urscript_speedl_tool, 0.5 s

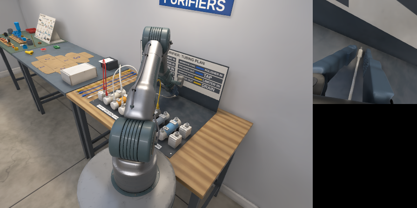R 165 686 1120, 45 79 42, 79 -13 -60, 22. Base. Camera 727, 2 57 82, 100 -4 0

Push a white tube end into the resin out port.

speedl(in_tool([-0.021, -0.007, 0.037, 0.01, -0.02, -0.01]), a=5)
rq_move(193)
set_base([0.000, 0.000, 0.000])
